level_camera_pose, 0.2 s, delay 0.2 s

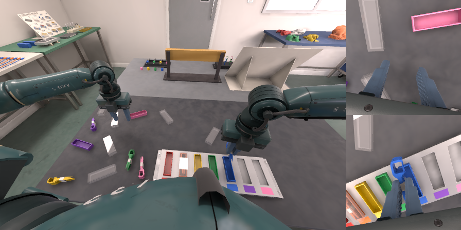R 197 380 203, 0 100 0, 96 0 -27, 8. L -220 395 366, 1 100 0, 100 -1 0, 44. Base. Head 13 46. Camera 467, 0 72 70, 100 0 0
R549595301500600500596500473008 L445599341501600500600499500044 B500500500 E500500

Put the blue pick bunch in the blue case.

R550599293499600499600501491000 L423599360499600500600501504044
